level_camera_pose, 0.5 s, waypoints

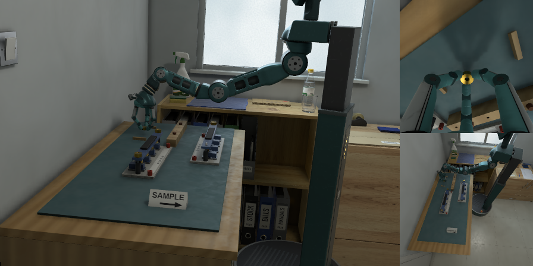R -224 511 1871, -1 100 -1, 92 1 39, 22, tips 0 -18 153, 17 10 152, -17 10 152. Base. Camera 1409, 1 27 96, 100 -5 0
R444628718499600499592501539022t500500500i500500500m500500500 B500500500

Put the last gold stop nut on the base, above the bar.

R473610683489599495578512561007t500503499i496497498m503498499
